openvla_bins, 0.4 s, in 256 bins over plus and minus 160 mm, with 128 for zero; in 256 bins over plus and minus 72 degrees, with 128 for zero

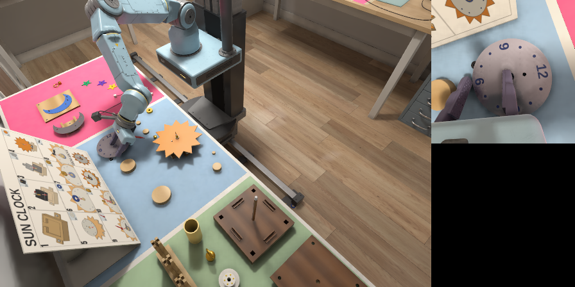R -369 -2 927, -54 77 35, -54 -63 55, 52. Base. Camera 1525, -6 -62 -79

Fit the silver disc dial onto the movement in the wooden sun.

128 124 123 128 128 128 174 128 128 128
